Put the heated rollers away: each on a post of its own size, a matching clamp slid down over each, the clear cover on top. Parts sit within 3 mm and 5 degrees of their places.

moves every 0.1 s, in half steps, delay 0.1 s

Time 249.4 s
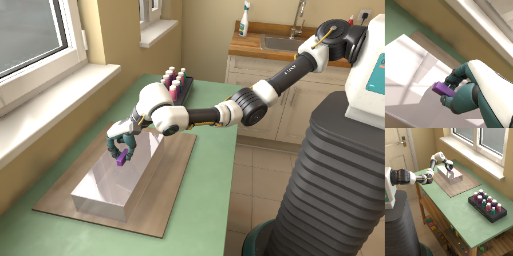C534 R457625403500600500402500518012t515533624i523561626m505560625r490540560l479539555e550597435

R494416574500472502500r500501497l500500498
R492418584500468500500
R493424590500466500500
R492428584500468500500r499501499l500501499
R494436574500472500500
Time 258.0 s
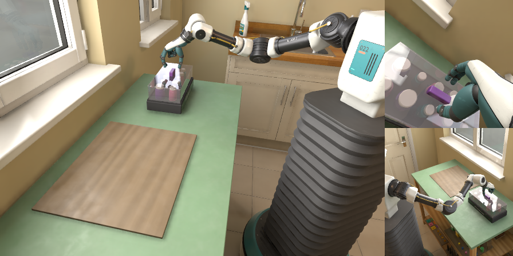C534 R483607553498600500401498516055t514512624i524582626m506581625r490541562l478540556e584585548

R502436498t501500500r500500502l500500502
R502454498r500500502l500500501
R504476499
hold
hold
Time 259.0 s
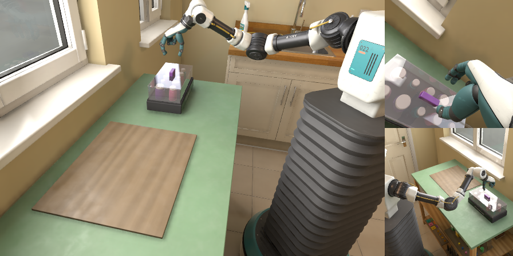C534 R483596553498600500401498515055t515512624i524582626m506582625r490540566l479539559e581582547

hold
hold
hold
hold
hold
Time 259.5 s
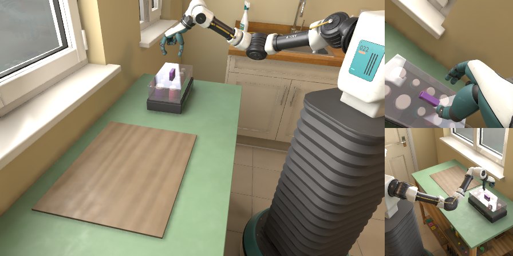C534 R483596553498600500401498515055t515512624i524582626m506582625r490540566l479539559e581582547

done
